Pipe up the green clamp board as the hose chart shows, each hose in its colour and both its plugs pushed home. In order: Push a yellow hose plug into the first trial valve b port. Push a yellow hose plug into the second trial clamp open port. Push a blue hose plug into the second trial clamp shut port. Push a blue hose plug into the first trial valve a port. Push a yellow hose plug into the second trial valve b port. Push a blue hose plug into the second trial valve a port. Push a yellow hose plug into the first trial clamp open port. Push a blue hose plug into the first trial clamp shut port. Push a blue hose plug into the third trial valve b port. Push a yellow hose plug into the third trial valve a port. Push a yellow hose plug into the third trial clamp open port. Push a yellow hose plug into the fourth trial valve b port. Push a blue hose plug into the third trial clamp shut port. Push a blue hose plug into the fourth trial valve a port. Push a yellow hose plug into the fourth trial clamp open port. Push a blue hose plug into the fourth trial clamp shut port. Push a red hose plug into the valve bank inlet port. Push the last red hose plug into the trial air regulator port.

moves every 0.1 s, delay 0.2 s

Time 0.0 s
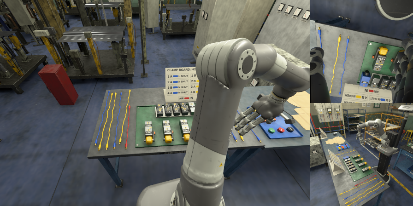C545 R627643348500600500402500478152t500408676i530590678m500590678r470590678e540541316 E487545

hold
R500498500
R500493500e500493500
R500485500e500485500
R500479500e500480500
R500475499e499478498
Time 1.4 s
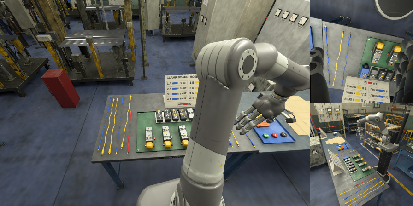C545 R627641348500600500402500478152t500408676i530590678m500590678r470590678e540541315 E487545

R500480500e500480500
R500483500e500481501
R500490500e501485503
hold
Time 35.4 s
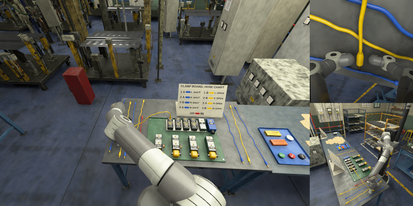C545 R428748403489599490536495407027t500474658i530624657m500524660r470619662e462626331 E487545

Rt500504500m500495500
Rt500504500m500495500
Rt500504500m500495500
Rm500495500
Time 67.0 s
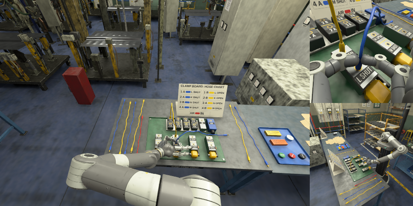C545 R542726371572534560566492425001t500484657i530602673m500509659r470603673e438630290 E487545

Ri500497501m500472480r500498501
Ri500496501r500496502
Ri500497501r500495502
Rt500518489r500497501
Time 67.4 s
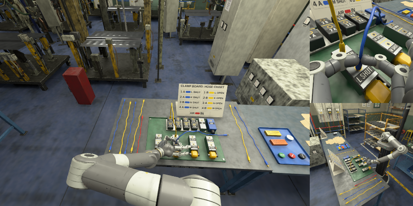C545 R542726371572534560566492425001t500484657i530596676m500509659r470600674e438630290 E487545

R500506500t500512493i500508497m500481487r500506497
R500502499t500499499i500520489m500500497r500519489
R495498496t500490502i500522487m500514501r500524485
R490493492499500500500t500489502i500518488m500516501r500521485
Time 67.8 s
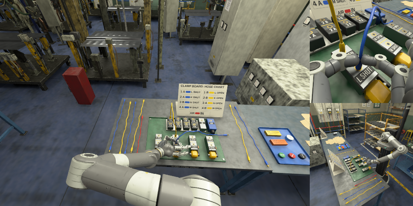C545 R542726370572534560566492426003t500483657i530603672m500509659r470604672e438629289 E487545

R484481490497500502500t500490501i500513490m500515502
R480470492495499505500t500496500m500506501
R479459497493499508500i500504496e501438482
R481452502490499511500m500499500r500501499e506434477
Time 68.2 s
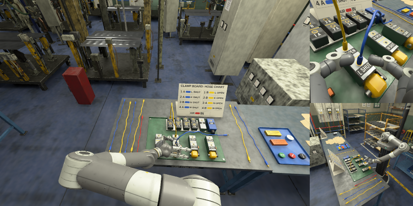C545 R535718367570540559567491427028t500473658i530623659m500525660r470624658e437615286 E487545

R486450507488497512500e514431485
R493454511488496512500i500504496e519437493
R499460513488495511500e513460490
R500466513489494510500i500505496r500502498e511472494
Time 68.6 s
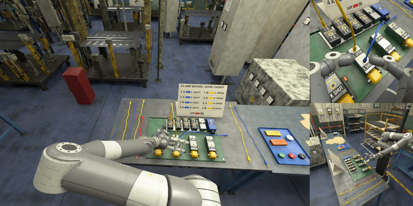C545 R528698369559561553572491431028t500473658i530621660m500524660r470623658e443586279 E487545

R502469513490493509500i500505496e521462509
R506471515489491509500i500503497e535449522
R512473517488489509500e543448527
R515476517488488508500
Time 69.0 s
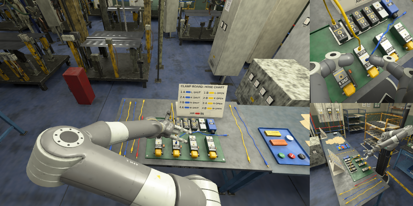C545 R529686374545575548579491439028t500473658i530625657m500524660r470623659e449575280 E487545

R516480516489487507500
R518484515489486506500
R521487515489486505500
R523489514490485504500
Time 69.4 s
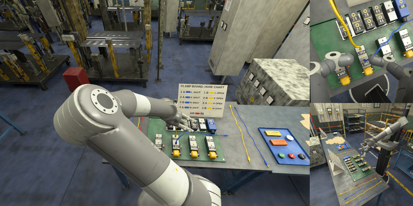C545 R536676382525589539591491460028t500473658i530622659m500524660r470623659e472552294 E487545

R524491513490485504500
R525494513490485503500
R527496513491484502500
R529498511491484501500
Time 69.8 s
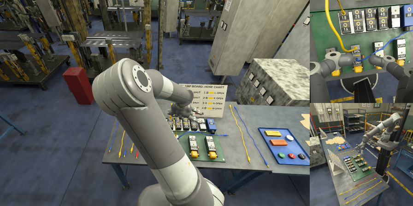C545 R546672387512595529598492484027t500473658i530622659m500524660r470623659e487547306 E487545

R530500510491484501500
R531502509492484500500
R533504508493483499500
R535506507493483499500
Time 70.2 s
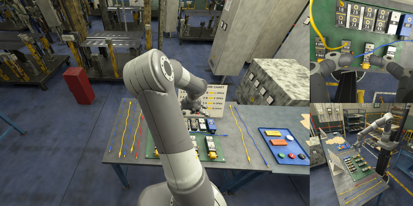C545 R559672392505598518599493510027t500473658i530622659m500524660r470623659e500549318 E487545

R538510505493483499500
R541513503494483499500e528515526
R544516501495483498500
R545520498496483498500
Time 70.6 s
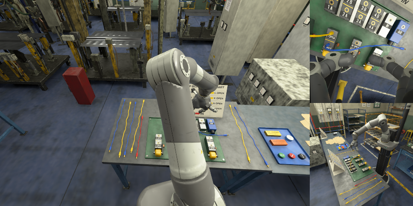C545 R573676393503599509594494534027t500473658i530622659m500524660r470623659e510553327 E487545

R547523495497483498500
R547525494498484498500
R546527492499485499500
R544529492500485499500
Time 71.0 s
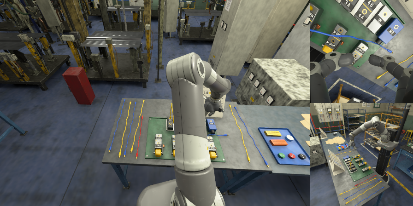C545 R596687392504600503579495561027t500473658i530622659m500524660r470623659e528562339 E487545

R543531492500485499500
R543532493500485498500e536523511
R541532495500484498500
R539533498499483498500
